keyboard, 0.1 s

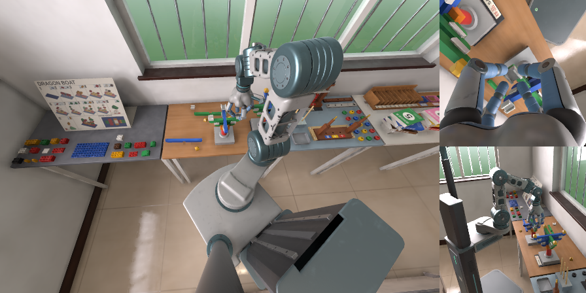R 100 582 515, 1 100 0, -98 1 -22, 33, tips 0 -26 156, 26 0 156, 0 26 156, -25 0 156. Base. Head -36 61. Camera 1530, 0 88 48, 100 0 0

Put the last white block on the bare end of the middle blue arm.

> a9 r10 w5 q1 z17
